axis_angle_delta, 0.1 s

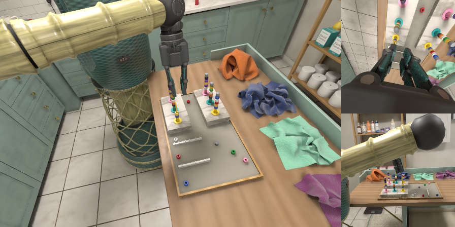R 529 111 1011, 22 -7 -97, 31 95 0, 21. Camera 932 -66 1383, -63 21 -75, 43 90 -11

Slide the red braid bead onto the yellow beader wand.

position: -2.5 2.8 -2.7; rotation: 0.26 0.96 0.13 3.9
